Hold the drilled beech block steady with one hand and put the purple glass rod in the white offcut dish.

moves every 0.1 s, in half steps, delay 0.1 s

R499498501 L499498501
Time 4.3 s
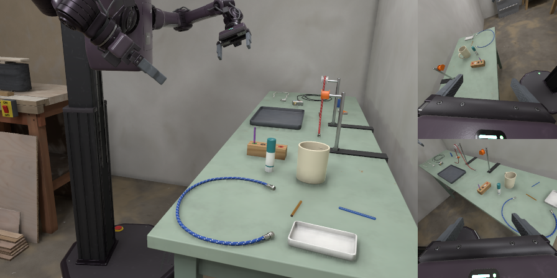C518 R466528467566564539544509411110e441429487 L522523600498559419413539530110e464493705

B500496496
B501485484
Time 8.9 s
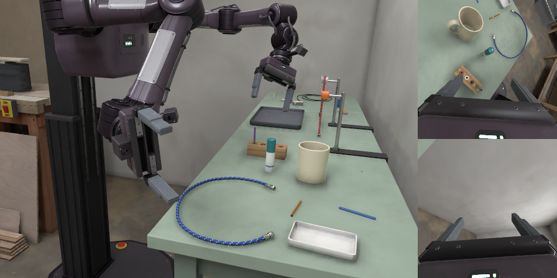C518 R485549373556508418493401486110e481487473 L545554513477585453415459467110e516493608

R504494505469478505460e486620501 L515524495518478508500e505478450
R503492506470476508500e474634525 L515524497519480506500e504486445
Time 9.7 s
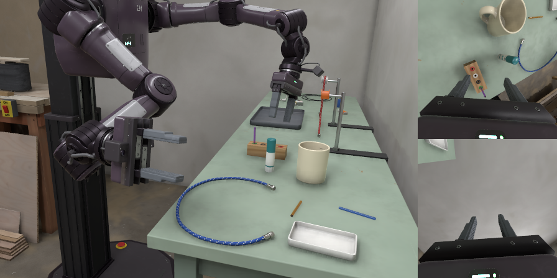C518 R489547379585493448508404526036e457547482 L553567511481595476437469428077e516485583

R515496529484472521500e415562488 L513526505521478500500e488502433
R516498532487474523500e420550482 L512526507521478500500
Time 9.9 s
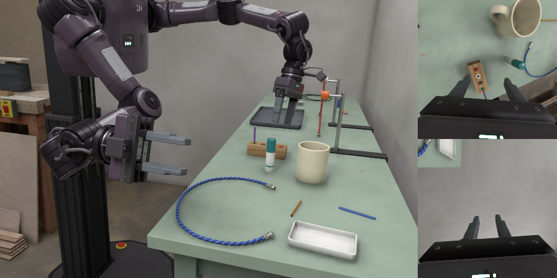C518 R490547381589496455511406531036e452551482 L554569512482596481442474423077e516484580

R518498533487474523500e423540477 L510526510522478498500
R521500535488474525500e426532472 L508524509522480498500e477516432
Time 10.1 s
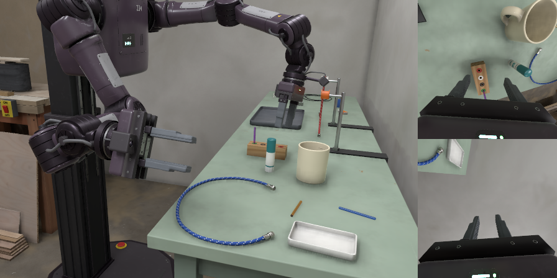C518 R493547384593503464517408537036e443557480 L556572512483598487449480416077e514485573

R522502538487476527500e431524468 L507524511520480497500e473516430
R525502542487476527500e434518467 L507522511518482497500e473520439
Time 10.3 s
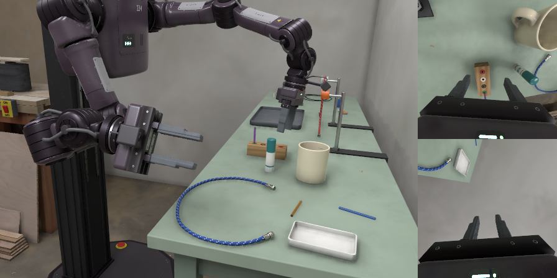C518 R495547388596511473522412543036e435561477 L557575513484599494456487411077e512487567

R527502545487478527500e436512463 L505518512516484496500e476520449
R529504551487478527500e438506463 L503512511514488496500e481516461
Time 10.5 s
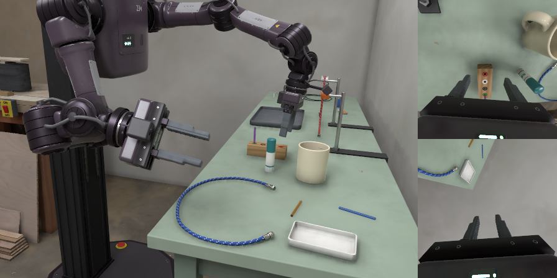C518 R498548393596520481527417549036e428563474 L558577514485599499462494408077e510488561

R529506554487480527500e442502460 L501508510508492498500
R531506559486480529500e444496457 L498504508
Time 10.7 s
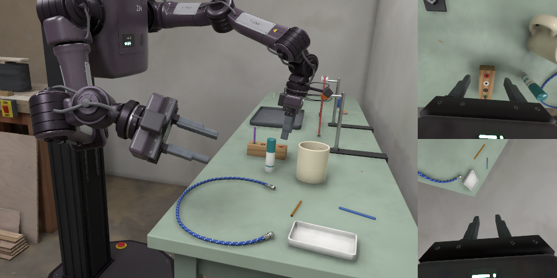C518 R502549398595529487531423555036e421564470 L559578514486599503466499406077e508489557

R532506564484480528500e449490452 L494500506501498498500
R534506570481482526500e449486448 L496500507
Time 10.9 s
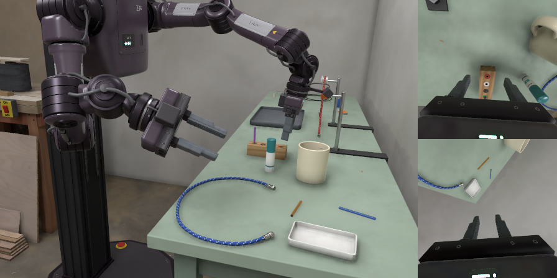C518 R505550405592539492535430562036e414564466 L559579514487599504467499406077e507490555

R533506576479482525500e450478439 L496500507500500500500
R529504574481482521500e456470436 L495498504
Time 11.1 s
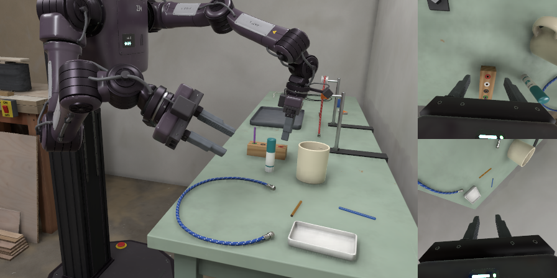C518 R509551412588548495537439569036e408562460 L559579515487599504467500406077e507490556

R523502564484486516500e468466438
R516500548487490511500e478468446
